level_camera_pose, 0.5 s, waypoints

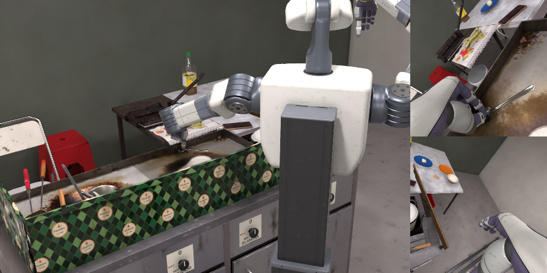R 562 437 1891, 0 100 0, 31 0 95, 96, tips 15 -12 123, 21 106 124, 4 106 125, -13 107 122, -28 104 102. L -135 972 2061, 1 100 0, 13 0 -99, 0, tips 14 -40 123, 18 -51 126, 6 -44 68, -10 -41 61, -22 -40 55. Base. Camera 1236, -2 41 91, 100 4 0
R640609723500600500531500595096t500500500i500500500m500500500r500500500l500500500 L466743765501600500513500401000t500500500i500500500m500500500r500500500l500500500 B500500500

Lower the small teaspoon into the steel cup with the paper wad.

L466746765t501497499i500504499m501500501r500500499l501500501
